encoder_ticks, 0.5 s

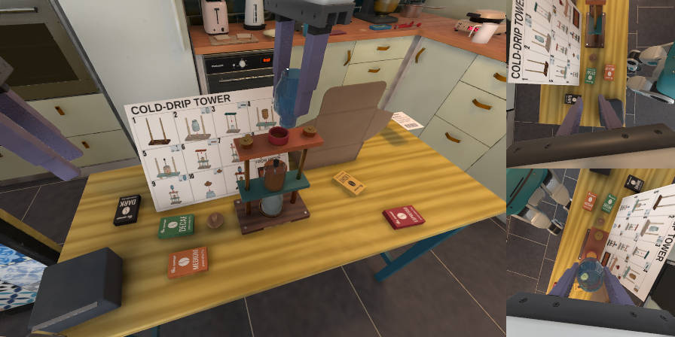R joints 119 3 -93 58 -64 104 -67, 494 -7 348, 0 0 -100, 83 56 0, 58. L joints 134 82 -102 120 -65 103 -13, 342 336 294, 12 -17 -98, -83 -56 -1, 38. Torso joints 331. Base. Head 8 46. Camera 150 11 521, 69 10 -72, 14 -99 0
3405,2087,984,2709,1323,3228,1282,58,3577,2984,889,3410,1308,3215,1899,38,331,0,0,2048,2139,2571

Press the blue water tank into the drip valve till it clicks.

3400,2079,984,2744,1320,3207,1320,48,3577,2984,889,3410,1308,3215,1900,38,331,0,0,2048,2138,2571
